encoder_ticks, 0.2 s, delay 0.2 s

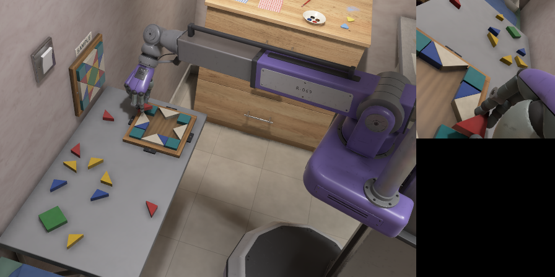R joints -3 82 229 37 -87 -99, 720 145 55, 0 0 -100, -15 99 0, 19, tips 15 30 121, 25 66 123, 6 61 121, -8 28 65, -17 31 57. Torso joints 699. Base. Camera 68 1003 1071, 29 -62 -73, -84 -53 12
2015,2977,229,2471,1061,919,19,15,30,121,25,66,123,6,61,121,-8,28,65,-17,31,57,699,0,0,2048

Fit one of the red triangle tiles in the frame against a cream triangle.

1987,2961,168,2480,1082,935,4,17,42,117,23,54,120,6,59,121,-8,28,64,-16,31,58,699,0,0,2048
